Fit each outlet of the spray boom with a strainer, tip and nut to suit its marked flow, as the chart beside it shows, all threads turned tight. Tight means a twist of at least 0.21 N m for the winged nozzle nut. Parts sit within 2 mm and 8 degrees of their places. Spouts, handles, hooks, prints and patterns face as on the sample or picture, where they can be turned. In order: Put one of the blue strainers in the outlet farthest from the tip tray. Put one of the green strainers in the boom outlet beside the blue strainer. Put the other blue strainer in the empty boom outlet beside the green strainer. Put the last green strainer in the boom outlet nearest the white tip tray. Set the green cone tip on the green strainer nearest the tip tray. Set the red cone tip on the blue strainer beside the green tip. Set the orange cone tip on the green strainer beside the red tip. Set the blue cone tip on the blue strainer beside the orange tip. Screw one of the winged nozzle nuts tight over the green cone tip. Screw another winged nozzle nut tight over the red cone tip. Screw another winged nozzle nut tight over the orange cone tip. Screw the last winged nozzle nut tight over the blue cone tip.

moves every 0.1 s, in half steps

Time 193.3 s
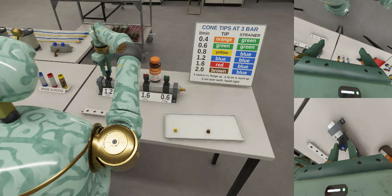C542 R443640457500600500567500574028e481580395 L378579378500600500400500506110e313550364

R501500498497622501500
R501500498497622501500
R501500498499622502500
R499500497499620502500
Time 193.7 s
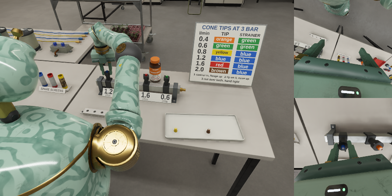C542 R443640457501600500600499494028e481580395 L378579378500600500400500506110e313550364

R499500497499622502500
R499500497499622502500
R499500497499622502500
R499500497499620502500
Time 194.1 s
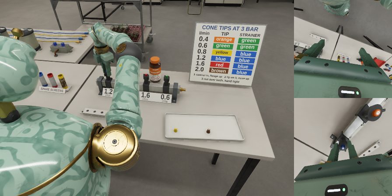C542 R444640456501600500558500418028e481580395 L378579378500600500400500506110e313550364

R499500497499622502500
R499500497499622502500
R499500497499622502500
R501500498499620502500
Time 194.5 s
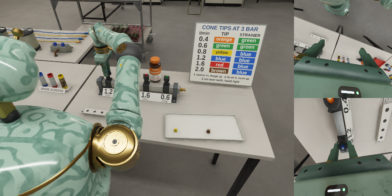C542 R444640456501600500483500401028e481580395 L378579378500600500400500506110e313550364

R501500498499620502500
R501500498497620501500
R501500498497604501500
R499500497500582500500
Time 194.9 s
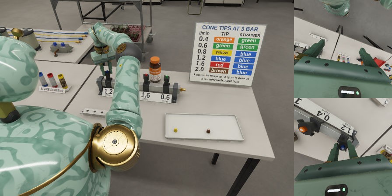C542 R444641456501600500411500455028e481581395 L378579378500600500400500506110e313550364

R501500498500550500500
hold
R500498500
hold
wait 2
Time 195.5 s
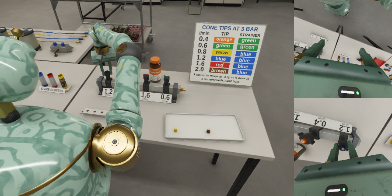C542 R444641456501600500403501474028e481581395 L378579378500600500400500506110e313550364

R500498500500504500511
hold
hold
hold
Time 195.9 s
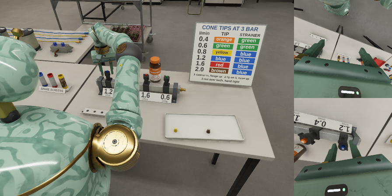C542 R444640456501600500403501476039e481581395 L378579378500600500400500506110e313550364

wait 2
R500490500500500500531
R500476500
R498454499
R499440497
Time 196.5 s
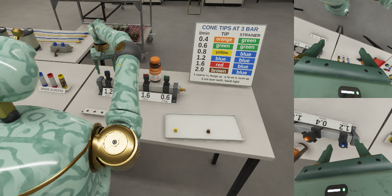C542 R444636457501600500403501476070e480578394 L378579378500600500400500506110e313550364

R499438497
R498444499
R500462500
R500476500
